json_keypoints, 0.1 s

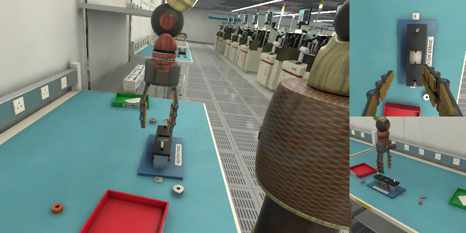R 489 214 979, 1 1 -100, -91 -42 -1, 66. Camera 228 767 1257, 33 -86 -38, -91 -39 11
{"arm": {"points": [488.5, 212.2, 1099.5, 528.3, 232.3, 980.0, 450.1, 195.6, 979.0]}}

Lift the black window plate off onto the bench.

{"arm": {"points": [478.9, 183.3, 1080.4, 519.6, 200.2, 960.7, 439.9, 166.9, 960.1]}}
